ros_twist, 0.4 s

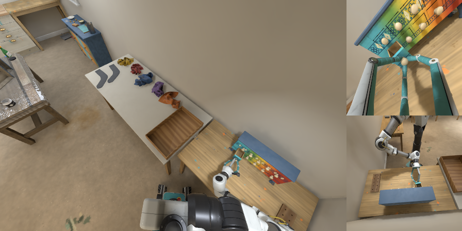R 379 -477 928, 66 -64 -39, -48 4 -88, 15, tips 0 -11 198, 11 9 198, -13 9 198. Base. Camera 41 -5 2042, 54 5 -84, 8 -100 -1

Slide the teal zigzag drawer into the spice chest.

twist: {linear: {x: 0.021, y: -0.006, z: -0.002}, angular: {x: 0.00, y: 0.00, z: -0.09}}
gripper: {position: 0.000}
thumb: {thumb_x: 0.000, thumb_y: 0.000, thumb_z: 0.000}
index: {index_x: 0.000, index_y: 0.000, index_z: 0.000}
middle: {middle_x: 0.000, middle_y: -0.001, middle_z: 0.000}
cmd_vel: {linear: {x: 0.000, y: 0.000}, angular: {z: 0.000}}
